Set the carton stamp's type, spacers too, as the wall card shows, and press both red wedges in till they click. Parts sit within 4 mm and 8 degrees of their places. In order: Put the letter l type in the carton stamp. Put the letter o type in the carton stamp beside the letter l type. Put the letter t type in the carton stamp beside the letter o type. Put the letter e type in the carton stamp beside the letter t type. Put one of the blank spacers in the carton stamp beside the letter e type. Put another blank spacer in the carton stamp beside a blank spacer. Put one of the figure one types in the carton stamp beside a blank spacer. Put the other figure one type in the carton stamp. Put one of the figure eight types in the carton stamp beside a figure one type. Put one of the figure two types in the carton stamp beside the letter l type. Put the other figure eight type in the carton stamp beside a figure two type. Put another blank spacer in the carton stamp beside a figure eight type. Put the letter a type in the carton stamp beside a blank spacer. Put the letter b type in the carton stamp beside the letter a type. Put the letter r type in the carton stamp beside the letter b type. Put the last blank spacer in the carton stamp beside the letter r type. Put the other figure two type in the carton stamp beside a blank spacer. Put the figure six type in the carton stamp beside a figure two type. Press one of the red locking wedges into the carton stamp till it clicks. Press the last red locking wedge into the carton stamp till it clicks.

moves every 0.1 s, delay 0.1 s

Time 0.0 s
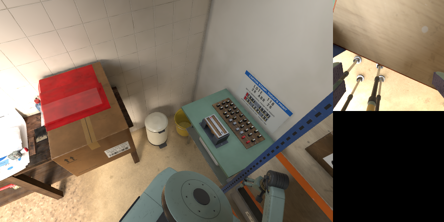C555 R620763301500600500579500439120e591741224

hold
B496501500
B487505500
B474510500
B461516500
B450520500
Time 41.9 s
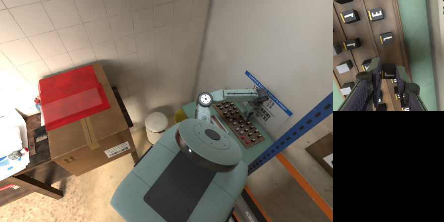C555 R650782434500600500598500522022e561727426

R458471470500494501500e460493497
R454476468499494501500e458497497
R453477467499494501500
R453476466499493501500
R451477465499493501500
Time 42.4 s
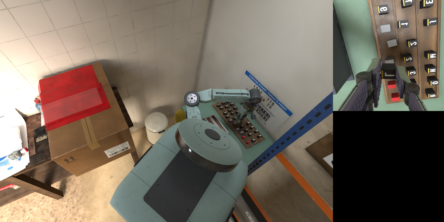C555 R628767418501600501595499533022e541720423

R451483466499493501500e455490482
R452489466499493501500e455493480
R458498470499494501500e462499483
R468506477498496501500e470504488
R481513487e482507495
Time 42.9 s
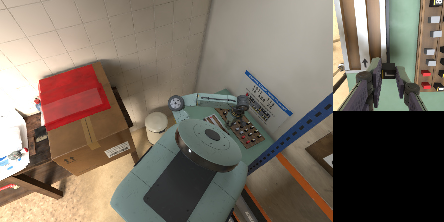C555 R606761402501600502590499543022e518716413

R493516495499499501500
R499511499
hold
R500500500
hold
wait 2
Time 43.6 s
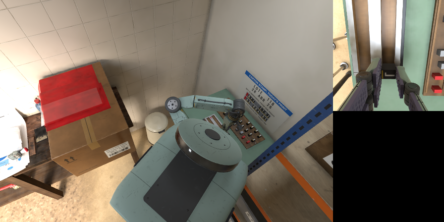C555 R601766399500600500589500545022e513718412

R500501499
R501502498
R501503498
R501504499
R500505499
R500506499
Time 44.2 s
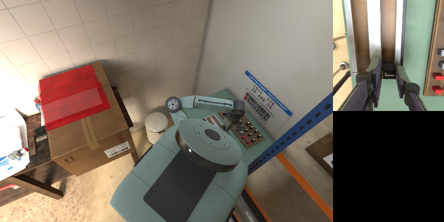C555 R602768398500600500589500545022e513719413

R500506500
R500505500
R500503499
R501502498500500500510
R501501499500500500508
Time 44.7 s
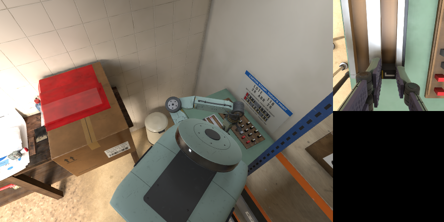C555 R602770398500600500589500545022e513720413

hold
hold
R500500500
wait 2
R501491500
R504482501
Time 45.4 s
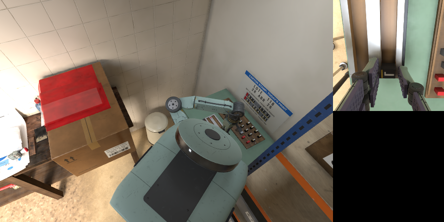C555 R602770398500600500589500545030e514720413

R518483504
R534491507e535497515
R548500510e550505522
R555506511e556505520
R558512512e555502514
